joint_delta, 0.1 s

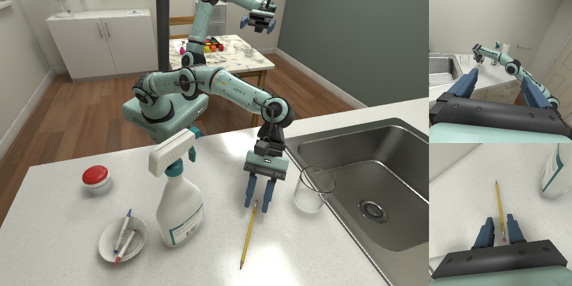R joints -4 48 -32 35 -33 70 -108, 530 -471 39, 11 -66 -74, -99 -17 0, 30. L joints -19 -12 -20 107 64 80 80, 279 92 282, 14 -99 -7, -99 -14 8, 94. Torso joints 245. Camera 579 -776 487, -36 66 -66, 87 48 1

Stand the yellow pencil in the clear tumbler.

R499500499510498492506500
